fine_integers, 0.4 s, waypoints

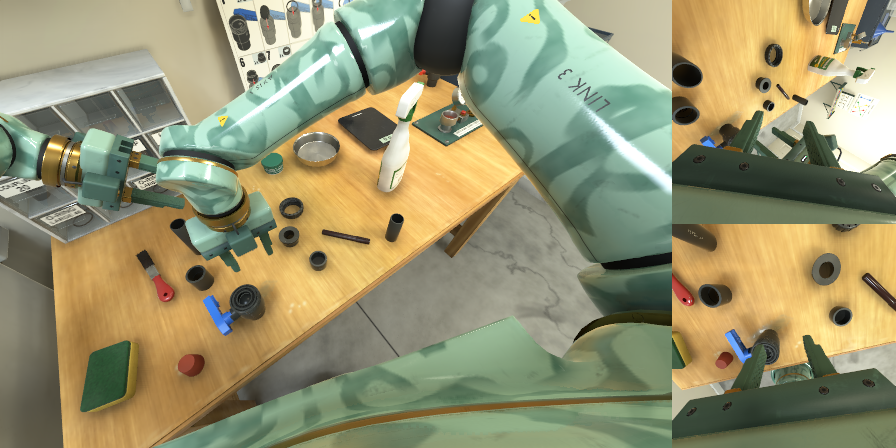R 375 62 139, -1 1 -100, 27 -96 -1, 52. L 490 147 222, 0 -79 -62, 4 -62 79, 56. Base. Head -17 54. Camera 129 -21 532, 56 -17 -81, -30 -96 0
37511,6186,13910,-31011,-4320,152,5201,49002,14662,22233,22367,398,-250,5624,0,0,0,-3007,9490

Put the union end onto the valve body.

46309,-33,9161,-31041,-4145,194,6571,49020,14670,22219,22372,399,-259,5624,3,-3,0,-3003,9489
